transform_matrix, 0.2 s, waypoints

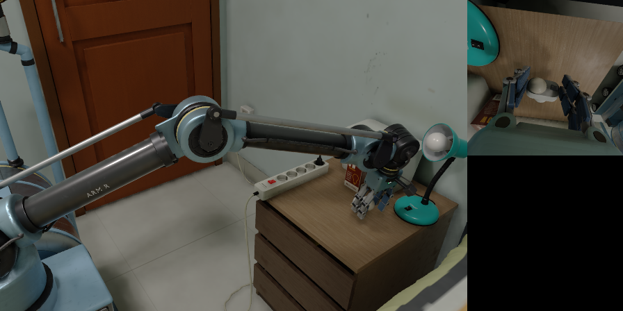R 490 956 73, -20 4 -98, -13 -99 -1, 68. Camera 1052 69 843, -70 49 -52, 57 82 0
matrix: 0.971 -0.128 -0.200 0.490 -0.123 -0.992 0.037 0.956 -0.203 -0.011 -0.979 0.073; gripper: 0.068

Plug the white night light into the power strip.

matrix: 0.994 -0.108 -0.032 0.455 -0.107 -0.994 0.022 0.952 -0.034 -0.019 -0.999 0.087; gripper: 0.059
